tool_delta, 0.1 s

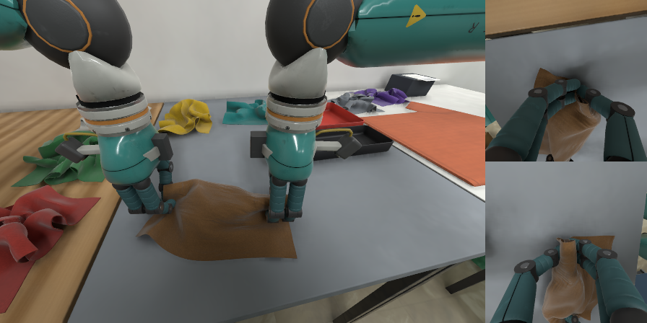R 56 231 180, 0 100 -1, 1 -1 -100, 2, tips 0 -9 146, 12 9 147, -12 11 147. L -132 233 176, 0 100 -1, -2 1 100, 0, tips 0 24 143, 12 12 140, -12 10 141. Base. Head -12 38. Camera 248, 0 61 79, 100 0 0

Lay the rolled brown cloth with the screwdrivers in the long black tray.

R499500502500500500498t500522488i500482492m500483492 L499500501500500500501t500490497i500503498m500505497 B500500500
